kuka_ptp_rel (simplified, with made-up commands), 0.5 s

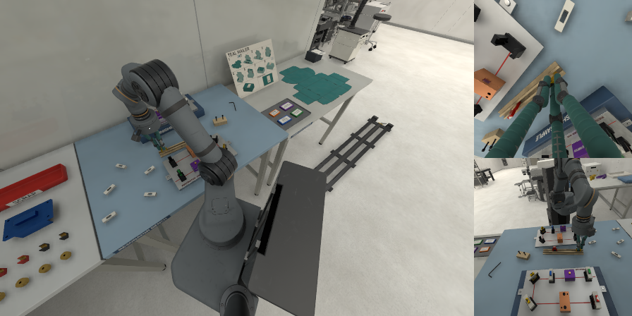R joints 61 -49 30 94 -18 64 4, 514 -226 50, 1 -1 -100, 56 83 0, 10. Torso joints 700. Base. Camera -32 101 664, 22 -54 -81, -92 -38 0

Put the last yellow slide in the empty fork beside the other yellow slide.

PTP_REL {A1 -0.09, A2 1.61, A3 -4.19, A4 -0.79, A5 -1.83, A6 5.88, A7 -1.52}
GRIP(0.0)
